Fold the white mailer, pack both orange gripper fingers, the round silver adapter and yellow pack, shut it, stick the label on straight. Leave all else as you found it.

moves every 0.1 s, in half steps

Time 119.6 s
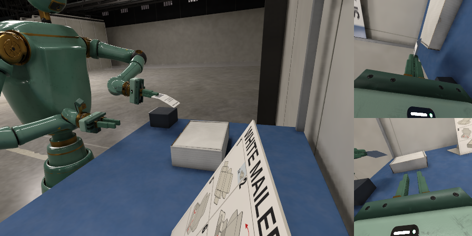C520 R438569431596508474474501403022e340560389 L476550465592518465483598506000e445514549

B532464504
B532464504
B532465504
B532464504
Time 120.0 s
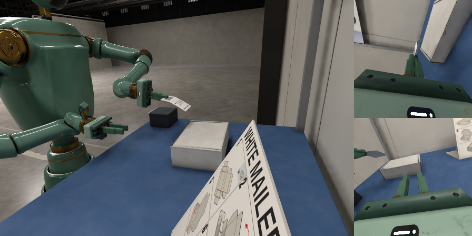C520 R451569413597508476475501403022e352560372 L489550448592518466483598506000e455514533

B531465504
B530466504
B528468504
B527470503
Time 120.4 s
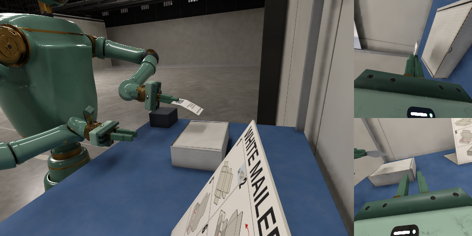C520 R462569398597508477477501403022e364560356 L500550433593518467483598506000e464514518

B525472503
B523474503
B520477503
B517481502
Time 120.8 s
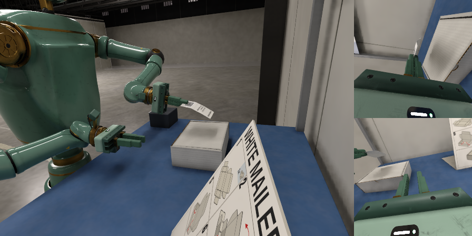C520 R471570387597508478477501403022e373560343 L508550423593518468483598506000e472514506

B514484502
B511487501
B508491501
B505495501
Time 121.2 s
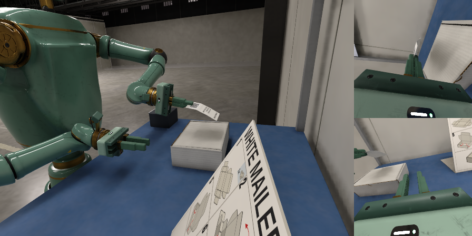C520 R474570382597508478478501403022e377560337 L511550418593518468483598506000e476514501

hold
hold
hold
hold
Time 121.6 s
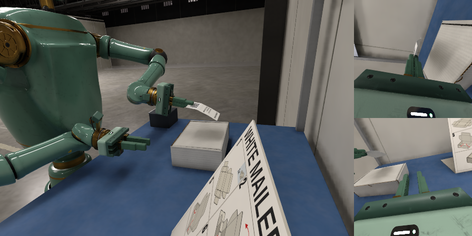C520 R475569382597508478478501403022e378560337 L512550418593518468483598506000e476514500

hold
hold
R530492514511496519478 L496534499
R562484528523492539500e555518523 L495566495
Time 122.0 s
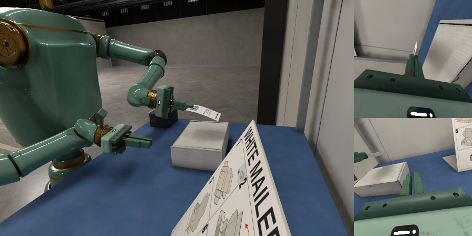C520 R479569384596518480479504402000e379560337 L511555417593518468483598506000e476515500

R584476541533488550500e581528546 L497570494
R589474545535488554500e601526565 L495556495
R593472550538486558500e628516580 L496534497
R594474552538484560500e642498586
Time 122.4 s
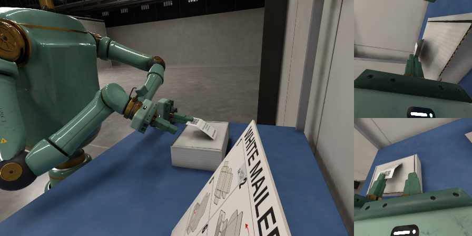C520 R498563394582557498483521404000e401565350 L511565416593517468483598505000e474522496

R594474552540484561500e651476589
R594472554540484561500e652450585
R596470554540484561500
R591470551540484559500
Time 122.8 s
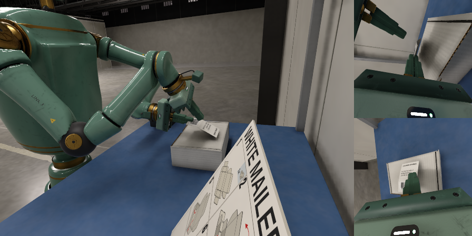C520 R519557405549583526480540410000e432556368 L511565416593518468483598506000e474522496

R574476543535488548500
R555482531525492535500 L498498500
R528490514513496521500
R508496503505500507500
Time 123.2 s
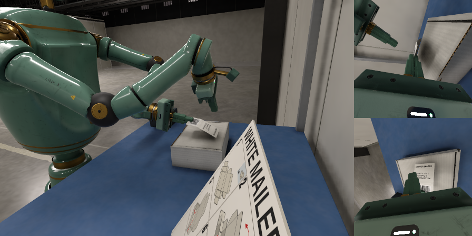C520 R529554411527587541475548416000e450538375 L511565416593518468483598506000e474522496

hold
hold
hold
hold
hold
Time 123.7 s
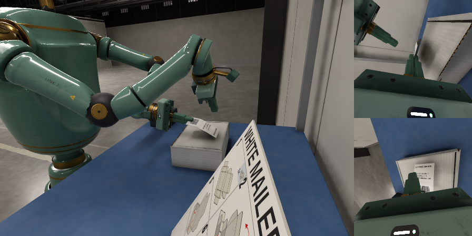C520 R529554410528587541475548416000e450538375 L511565416593518468483598506000e474522496

hold
hold
R496516501 L497498504500498500500
R494532501 L495498509
R492540503 L497514506500498500500
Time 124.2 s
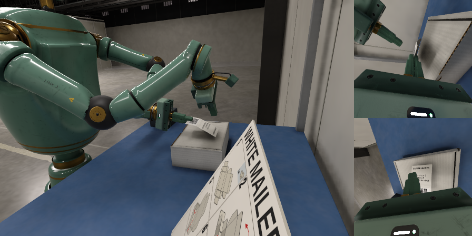C520 R528559410528587541475548416000e448540374 L510565417593518469483598505000e474522497

R492540503 L498530502
R492538503500498500500 L494538501e492518489
R492538503 L492532501e493516491
R492536503 L490526503e493514495
